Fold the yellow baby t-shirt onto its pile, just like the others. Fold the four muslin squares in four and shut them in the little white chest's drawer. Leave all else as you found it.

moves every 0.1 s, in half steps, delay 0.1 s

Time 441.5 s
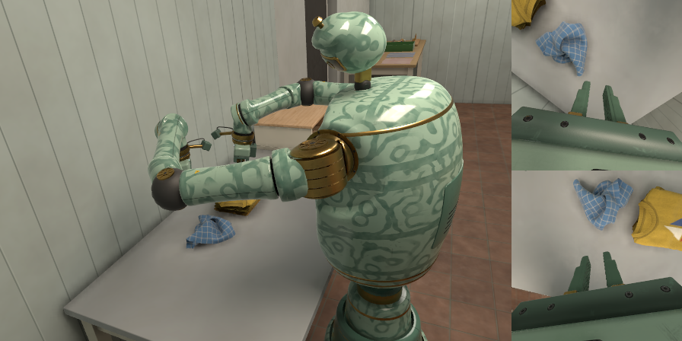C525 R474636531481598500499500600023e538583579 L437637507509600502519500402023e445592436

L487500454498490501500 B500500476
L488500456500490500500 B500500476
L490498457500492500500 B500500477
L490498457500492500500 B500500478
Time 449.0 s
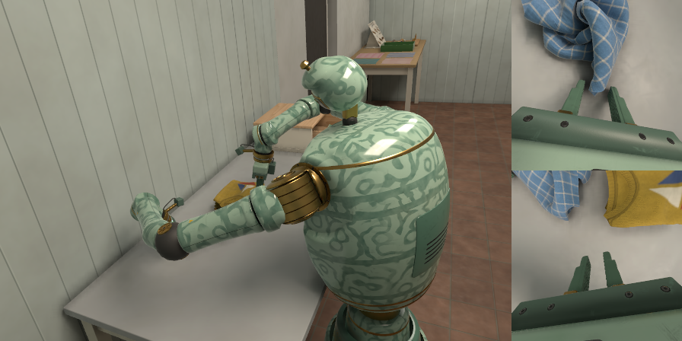C525 R487660546482598503517500599023e554595589 L424691518545587522544500410040e437632445

L500500500500500500490
L500500500500500500480
L501500502
L501500502500500500490
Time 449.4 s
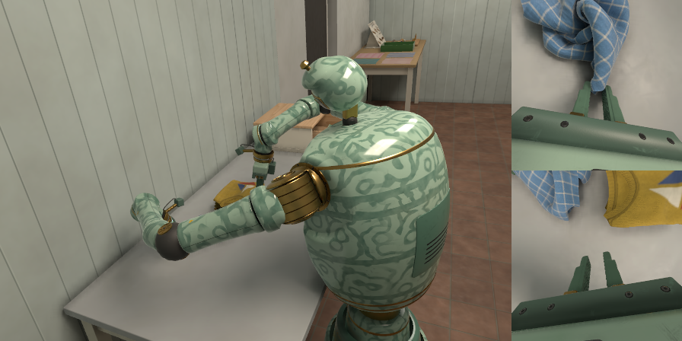C525 R487660546482598503517500599023e554595589 L424691518545587522544500410020e437632445

hold
hold
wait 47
L502498499502500499495
L500498500502500499495
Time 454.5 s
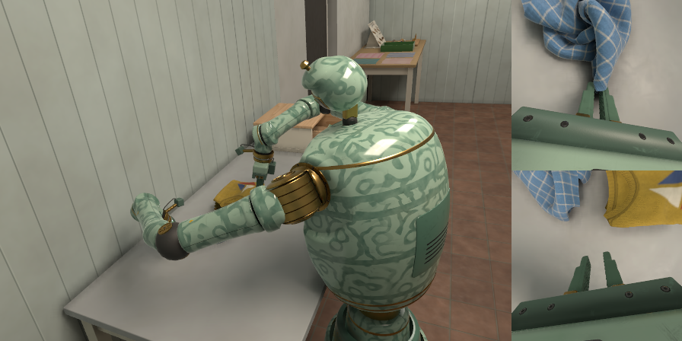C525 R487660546482598503517500599023e554595589 L424691518545587522544500410010e437632445

L500500500
hold
hold
hold
L500502500499500502490
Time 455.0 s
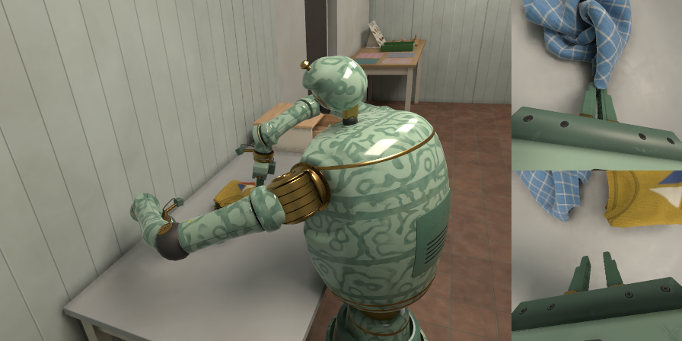C525 R487660546482598503517500599023e554595589 L424691518545586522544500410005e437632445

hold
hold
L502500499500500500500
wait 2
R506502500500496506500 L502482493499498502500
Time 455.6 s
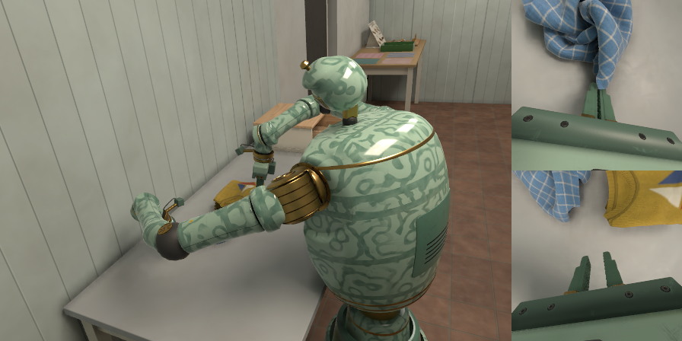C525 R487660546482598503517500599023e554595589 L424691518545587522544500410002e437632445

R513504503499494513500 L503464487497496505500
R518504504500492515500 L504450484497496505500
R519502503498490515500 L506446484497496505500
R520502505498488517500 L508444485496494507500
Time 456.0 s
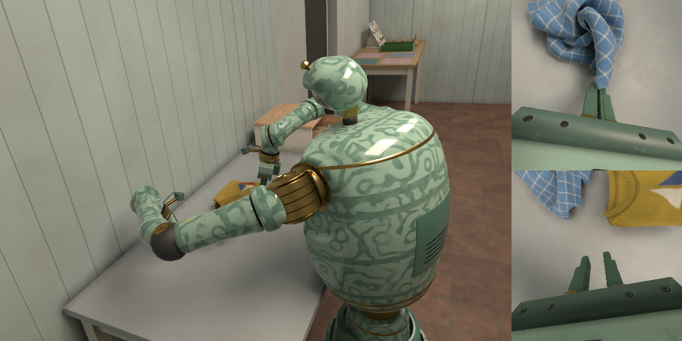C525 R490661547473596501511502599023e560598593 L425682515541589522546500411002e436628440

R522502504497488519500 L513440486494494508500
R524500504497488519500 L517436487494492508500
R524500504496488518500 L522432490494492508500
R522500504496488518500 L527432493494492508500e493458483
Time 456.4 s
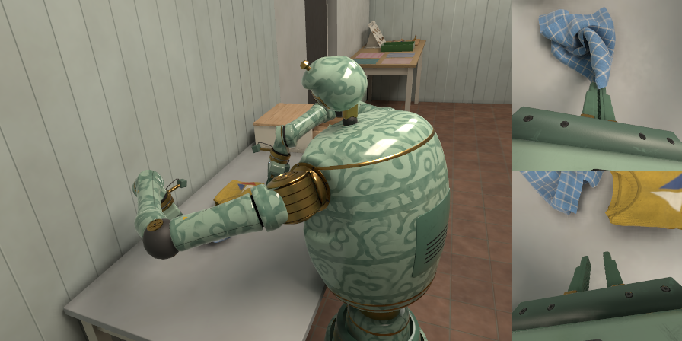C525 R495662548459591495500505600023e571604598 L428667513533592520552500415002e434621434

R522500504497488519500 L531432494494492508500
R524498506497488519500 L536430496494490508500
R526498505497488519497 L539428498494490508500
R524498504497488519500 L542428501494490508500
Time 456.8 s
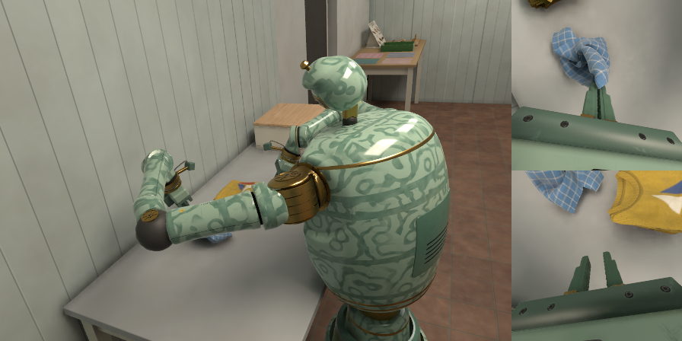C525 R500661549447584489490506599020e583610601 L436652512525595518558500419002e433612432

R524498504498488521500 L542430503494490508500
R526498503498486521500 L545430504492488508500
R526498505498486521500 L545430506492486508500
R526500505498488521500 L547432512493484506500
